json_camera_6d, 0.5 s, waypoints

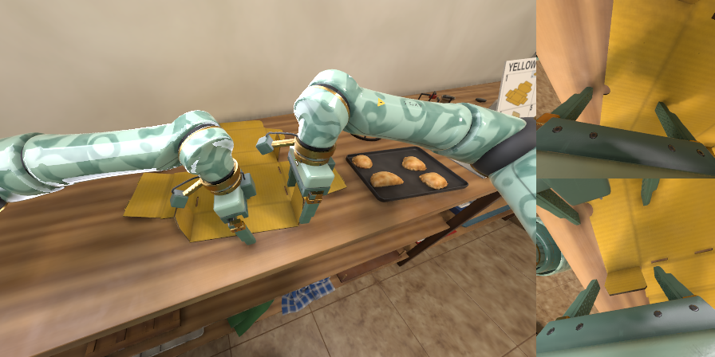R 67 46 403, -8 72 69, -16 -69 71, 95. L -48 85 413, 24 66 72, -17 -70 70, 109. Base. Camera 368, 0 -71 -70
{"right": {"position": [0.067, 0.046, 0.403], "rotation": [-0.984, 0.054, -0.172, -0.161, -0.691, 0.705], "gripper": 0.095}, "left": {"position": [-0.048, 0.085, 0.413], "rotation": [-0.956, 0.288, 0.055, -0.171, -0.698, 0.696], "gripper": 0.109}, "base": [0.000, 0.000, 0.000]}

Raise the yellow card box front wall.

{"right": {"position": [0.061, 0.010, 0.414], "rotation": [-0.984, 0.053, -0.173, -0.161, -0.691, 0.705], "gripper": 0.095}, "left": {"position": [-0.050, 0.091, 0.419], "rotation": [-0.954, 0.294, 0.053, -0.171, -0.686, 0.707], "gripper": 0.110}, "base": [0.000, 0.000, 0.000]}
